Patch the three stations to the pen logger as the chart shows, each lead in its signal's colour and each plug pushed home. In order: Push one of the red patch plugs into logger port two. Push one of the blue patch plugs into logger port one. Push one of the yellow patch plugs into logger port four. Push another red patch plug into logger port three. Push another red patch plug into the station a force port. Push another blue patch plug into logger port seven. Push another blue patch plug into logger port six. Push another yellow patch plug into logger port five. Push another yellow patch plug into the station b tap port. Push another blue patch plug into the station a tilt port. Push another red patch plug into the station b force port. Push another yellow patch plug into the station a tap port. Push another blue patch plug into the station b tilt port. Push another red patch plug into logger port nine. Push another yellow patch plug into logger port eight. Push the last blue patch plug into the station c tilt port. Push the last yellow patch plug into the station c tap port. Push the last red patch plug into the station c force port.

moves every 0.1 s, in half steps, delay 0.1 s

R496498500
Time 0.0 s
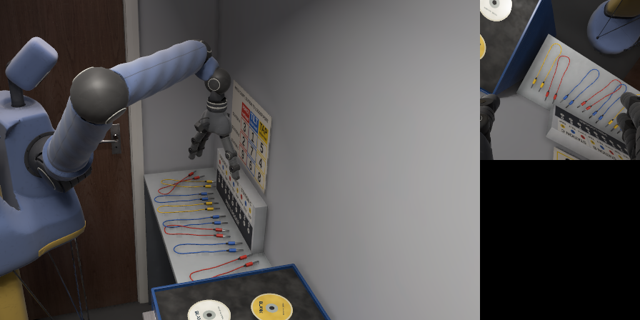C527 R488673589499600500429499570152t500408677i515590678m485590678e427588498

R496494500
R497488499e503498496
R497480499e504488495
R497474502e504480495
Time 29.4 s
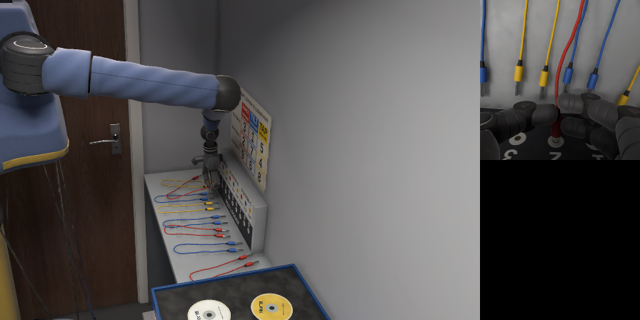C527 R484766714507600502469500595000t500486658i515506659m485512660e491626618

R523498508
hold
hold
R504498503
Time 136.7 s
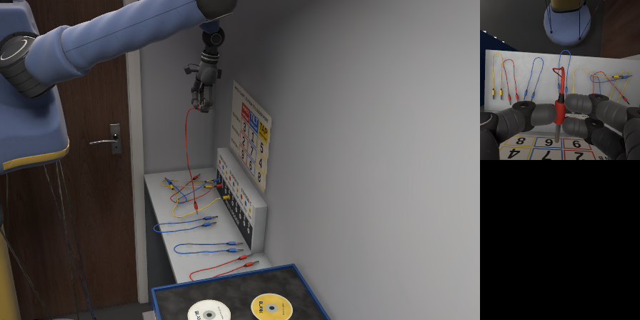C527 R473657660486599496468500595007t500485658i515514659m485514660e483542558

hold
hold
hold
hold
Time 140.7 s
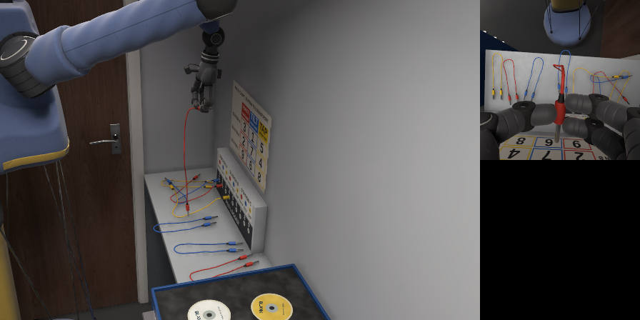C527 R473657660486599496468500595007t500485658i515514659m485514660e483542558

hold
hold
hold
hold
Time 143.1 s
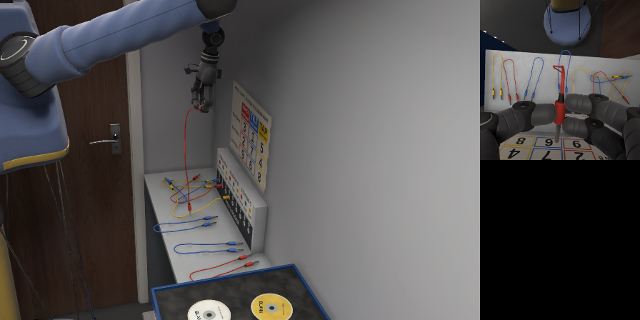C527 R473657660486599496468500595007t500485658i515514659m485513659e483542558

hold
hold
hold
hold
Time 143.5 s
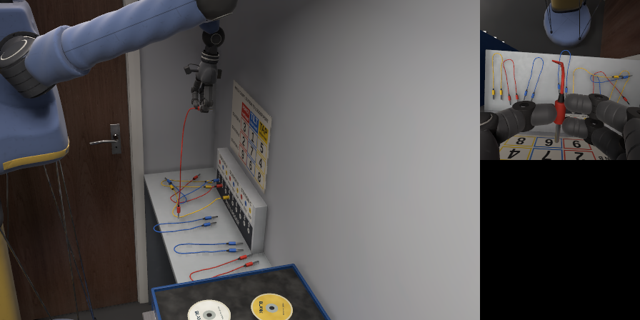C527 R473657660486599496468500595007t500485658i515514659m485513659e483542558

hold
hold
hold
hold
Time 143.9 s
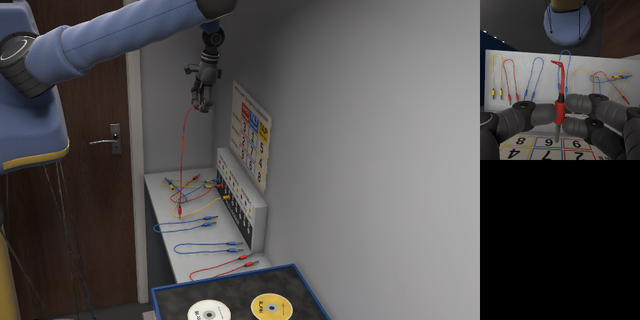C527 R473657660486599496468500595007t500485658i515514659m485513659e483542558

hold
hold
hold
hold
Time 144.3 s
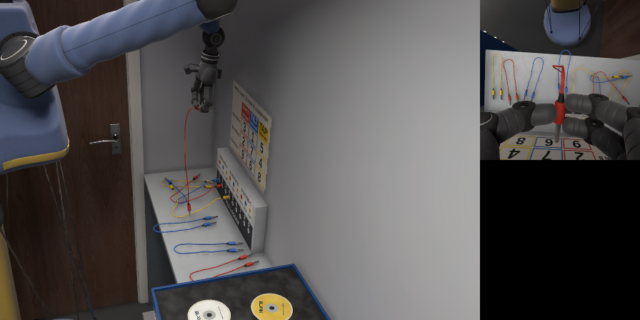C527 R473657660486599496468500595007t500485658i515514659m485513659e483542558

hold
hold
hold
hold
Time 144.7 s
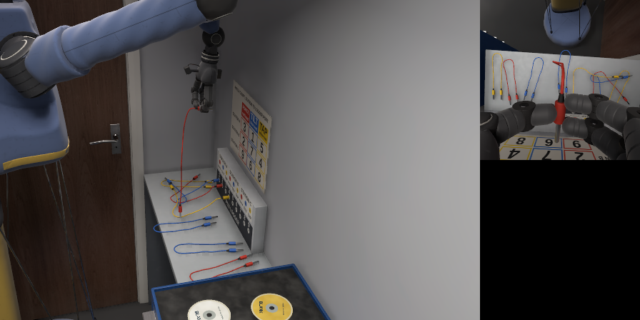C527 R473657660486599496468500595007t500485658i515514659m485513659e483542558

hold
R508498489e491486489
R521496477e483472482
R526494472e486482476
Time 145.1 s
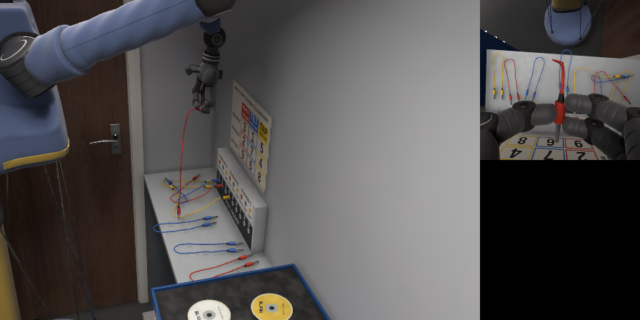C527 R475657658486599496468500595007t500485658i515514659m485513659e481539557

R525496470
R526498472499500498500
R526498472
R524500473
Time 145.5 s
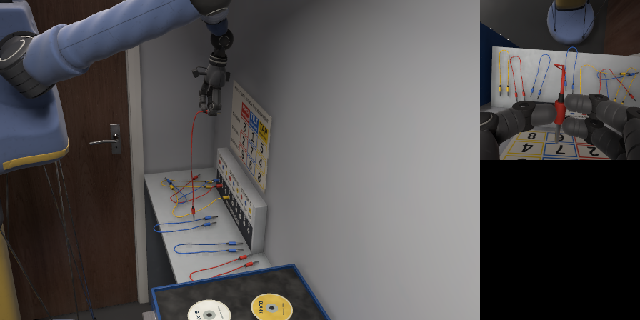C527 R483657650487599496468500595007t500485658i515514659m485513659e480539551

R524504473
R524508473
R526514472e498510480
R526522472
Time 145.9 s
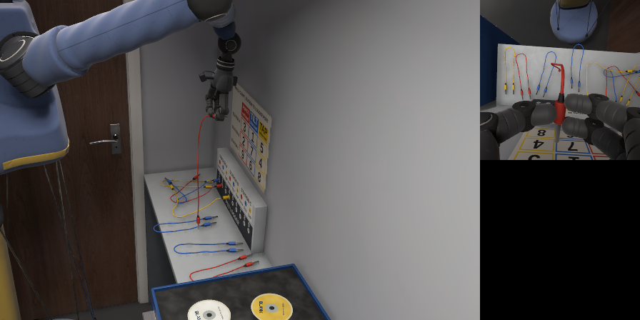C527 R489660644487599495468500595007t500485658i515514659m485513659e480541546

R522528474
R511538487499498498500
R498548501e522544502
R489558522500500496500e526546518
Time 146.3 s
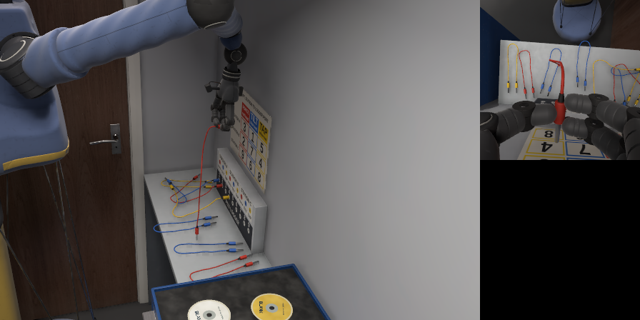C527 R492668642487599495468500595007t500485658i515514659m485513659e482547545

R486566540502500495500e527540536
R481564556e527536553
R479562566503500496500m500494497e527536565
R480562571502498495500e526536568
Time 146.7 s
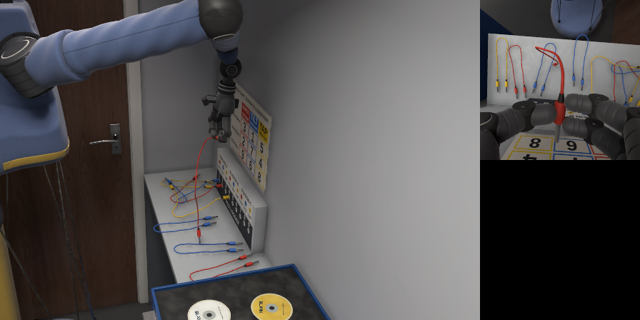C527 R489684653489599495468501595007t500485658i515514659m485513659e488554557

R480564571e525540571
R479570569503500494500e523546570
R479574569503500494500e520548573
R477576570503498494500e518552574
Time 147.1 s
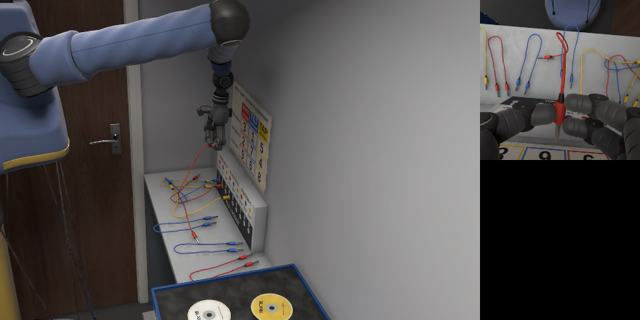C527 R485700668493600496467501594007t500485658i515514659m485513659e493563575

R476578573505498493500e515554576
R476580573505500493500e511558578
R477580570503498494500e509560578
R481584561503498494500e506566570
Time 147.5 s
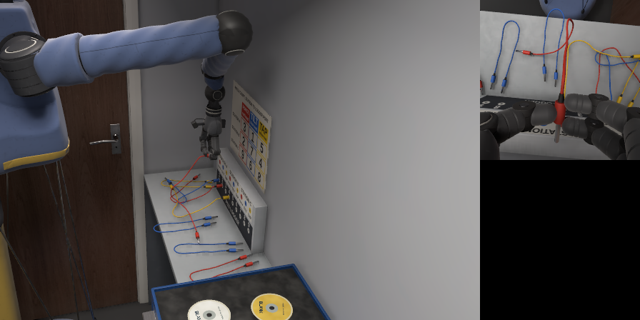C527 R480720686497600498465501594007t500485658i515514659m485513659e495575594

R487590551503500494500e504570562
R495594537e502570549
R499596528503500496500e502574540
R502598524e500576537
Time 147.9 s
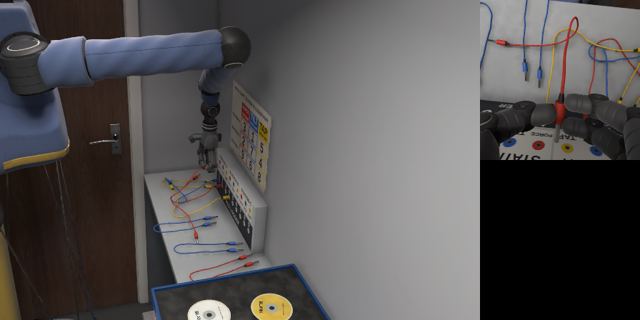C527 R479739694499600498465501594007t500485658i515514659m485513659e495590607

R504596520503500496500e499580528
R505594518
R509584513e499610494
R511568508e498598485
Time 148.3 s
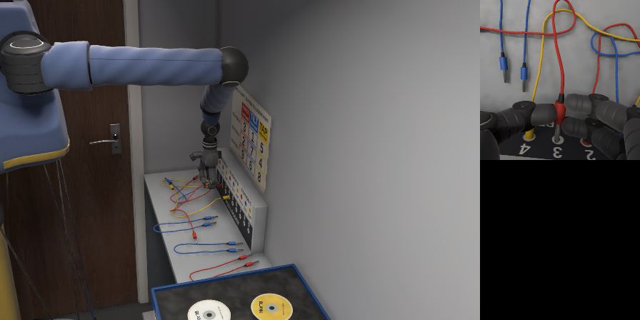C527 R480760698500600499465501594007t500485658i515514659m485513659e495609612

R514548504e496554497
R512522505
R504504503
R501496502
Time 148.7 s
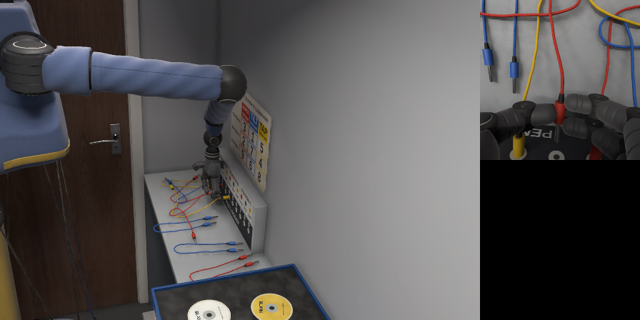C527 R483767699500600499465501594007t500485658i515514659m485513659e494616612

hold
hold
R498496501
R499496503t500508495
R508496507500498500500
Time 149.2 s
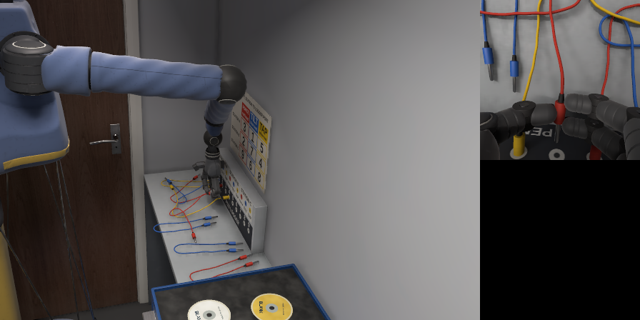C527 R483767699500600500465500594007t500485658i515514659m485513659e494616612

R519494510
R519494510501498502500
R516496507
R514498504
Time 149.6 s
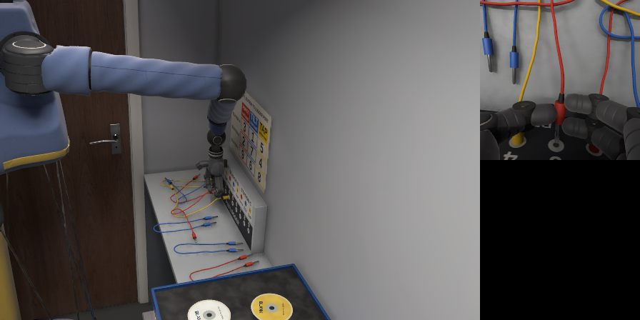C527 R487766701499600500464500593006t500485658i515514659m485513659e494616612

R515498506501500497500
R511498508500500496500
R506498506502502495500
R505500504502502495500
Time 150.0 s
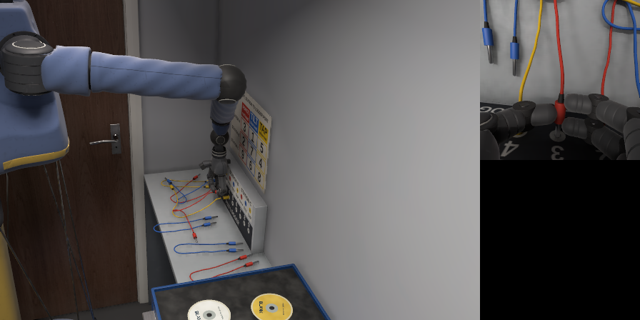C527 R490766702501600501464499593006t500485658i515514659m485513659e494616612

R506500503501500493500
R506500503501500493500
R506500503502500495500
R506500503
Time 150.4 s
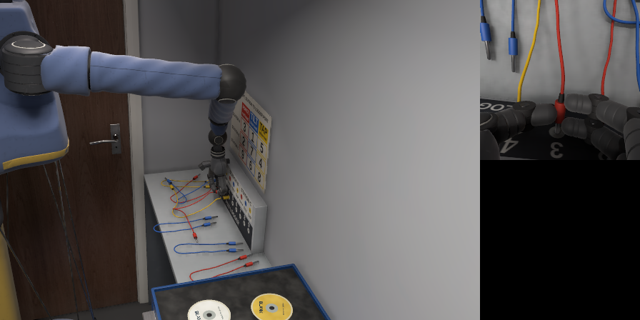C527 R491766702506600503464499593006t500485658i515514659m485513659e494616612

hold
hold
hold
hold
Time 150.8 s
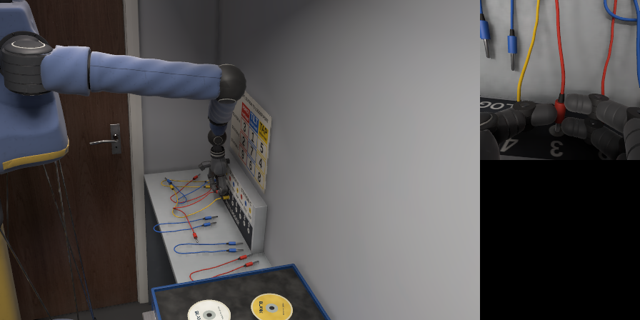C527 R491766702506600503464500593006t500485658i515514659m485513659e494616612

Rt500504498i500497499m500498499
Rt500499500i500499500m500501500
Rt500498500i500501500m500502500
Rt500497500i500503500m500503500
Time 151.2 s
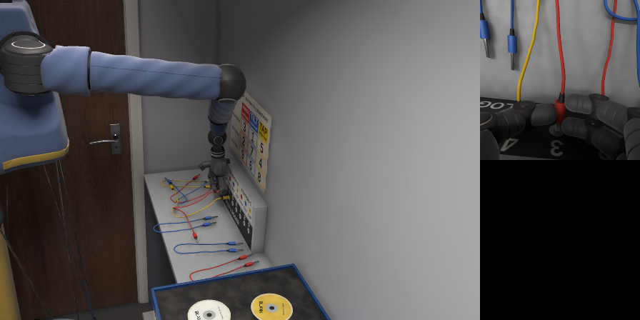C527 R491766702506600503464499593007t500484658i515515660m485513659e494616612

Rt500496500i500504499m500505500
Rt500496500
Rt500495501m500506501
Ri500500501
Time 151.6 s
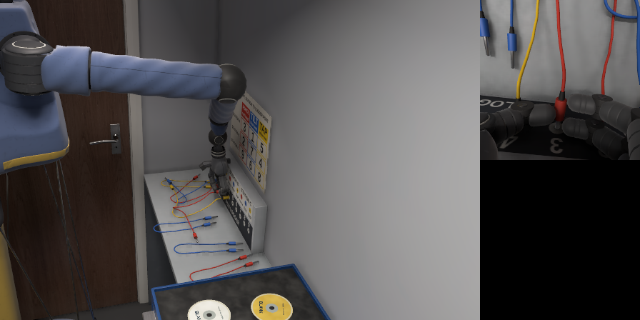C527 R492766702506600503464499593011t500483657i515519659m485514658e494615612

Rt500495502i500499500m500506502
Rt500495502m500506502
R490502494t500495502m500506502
R476502490500504500500t500495502m500506502e500502500
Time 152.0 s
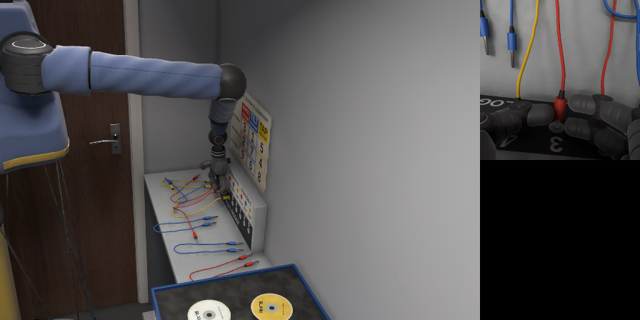C527 R492766702506600503464499593016t500480657i515518659m485518659e494615612

R466504489499506498500m500504502
R466502492499504498500
R471502493500502500500t500502500
Rm500499500
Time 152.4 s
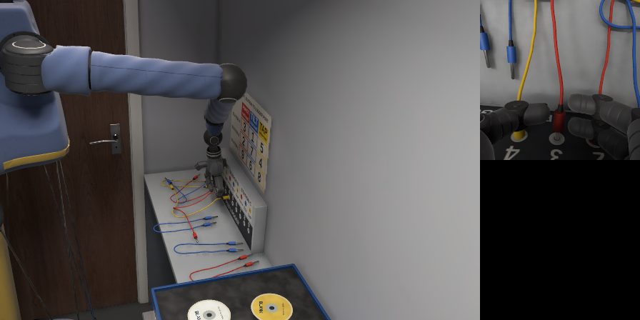C527 R486766701507600503467500594021t500477659i515518659m485522660e494615611

Ri500501501m500498500
Rt500505500i500497501m500495500
Rt500505500i500496501m500495500
Ri500495500m500495500
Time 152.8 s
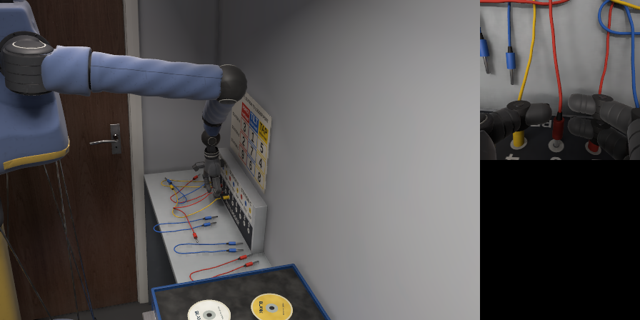C527 R485766700507600503467499595015t500481659i515517660m485519660e494616611

Rt500504500i500495500m500494500
Ri500495500m500495500
Rt500504500i500495500m500494500
Rt500504500i500495500m500499500
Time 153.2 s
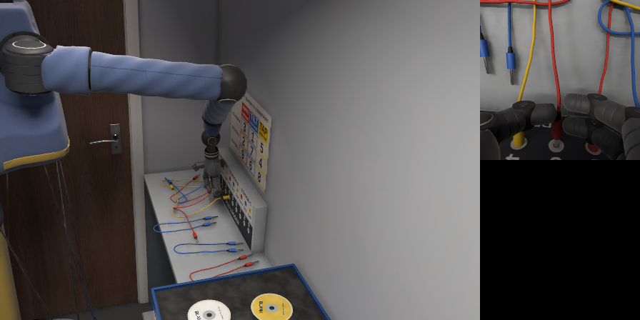C527 R485766700507600503467499595005t500485659i515511660m485513661e494616611

Rt500500499i500499500m500499499
Rt500502498i500498499m500496498
Rt500503498i500498499m500494498
hold
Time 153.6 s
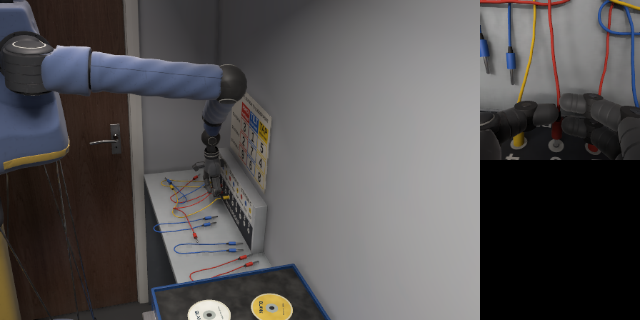C527 R485766700507600503467500595001t500487658i515508660m485512661e494616611

hold
hold
hold
R498498501
R504496503
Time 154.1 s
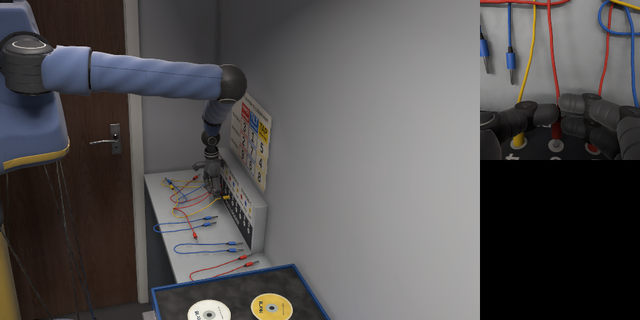C527 R485766700507600503467500595000t500487658i515507659m485512661e494616611

R511496503
R515496506
R517498506
R517498506
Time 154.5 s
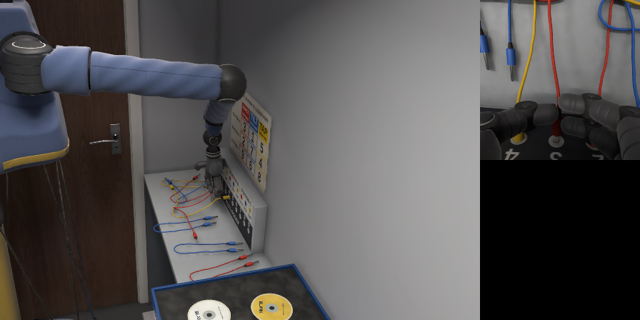C527 R487766701506600503467500594000t500487659i515507659m485512661e494616611

R523498508499502498500
R525498509
R523498508
R517498506
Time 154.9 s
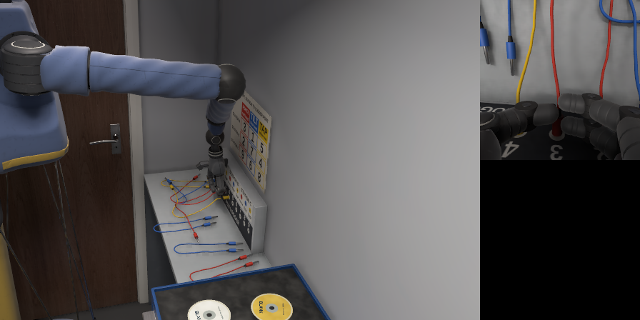C527 R490766702506600502468500595000t500487659i515507659m485512661e494616612

hold
R506498503
R501498502
R497498499
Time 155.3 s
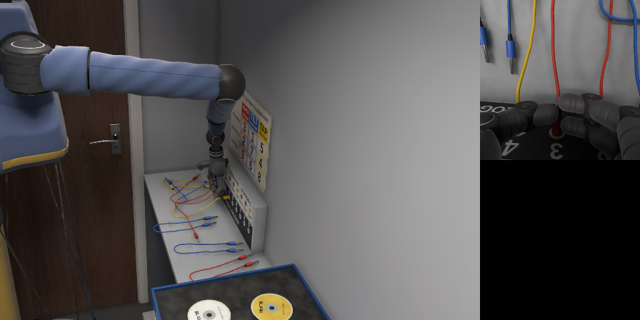C527 R490766702507600502468500595000t500487659i515507659m485512661e494616612

R492498498
Rt500500499i500503500m500498498
Rt500495500i500509501m500504499
Rt500491501i500513501m500508499
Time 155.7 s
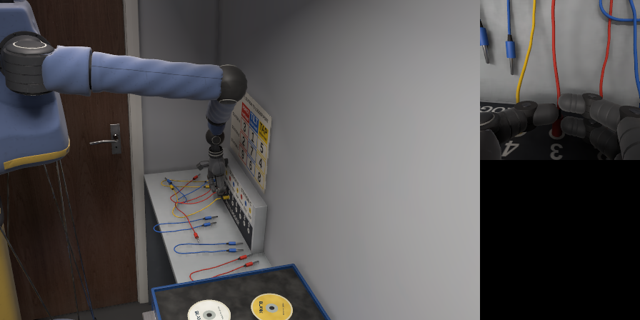C527 R489766702507600502468500595003t500486658i515510659m485512660e494616612

Rt500492500m500509500
Rm500509500
Rm500507501
Rm500506501
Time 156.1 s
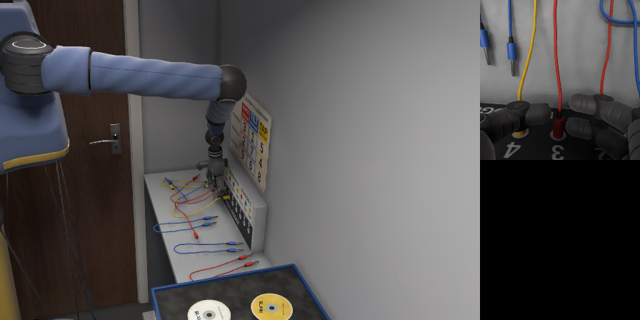C527 R489766701507600503468500595019t500478658i515520660m485520659e494616611

Rm500505502
R497494502e499496503
R497488502e499492507
R497490502m500501501
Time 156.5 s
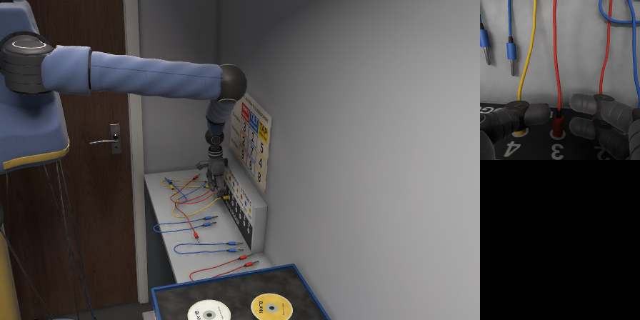C527 R489765701507600503468500595022t500478658i515520660m485524660e494614612

Rm500498500
Rm500497499
hold
R497492499
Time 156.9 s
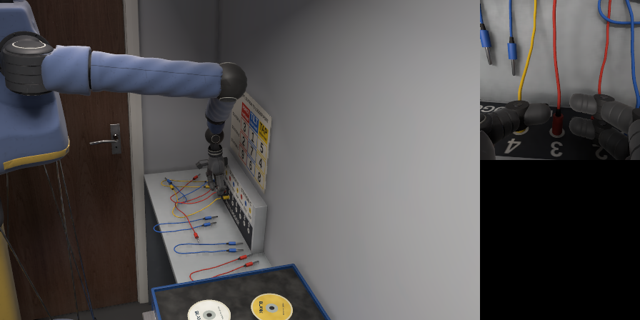C527 R489764702507600502468500595021t500478658i515520660m485522660e494614612

R490476499m500499500
R484460493
R484456468499502503500
R484466438498510505500e512478443
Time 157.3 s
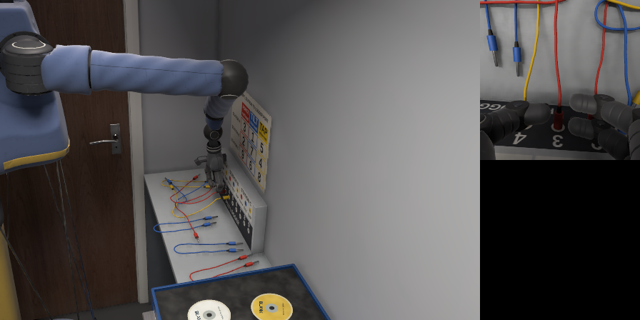C527 R487757696506600502469500595021t500478658i515520660m485521660e496610607

R479488420498536505500e511500432
R477506417499564503500e508526427
R474516421500578500500e505538426
R472520424500582500500e502540433
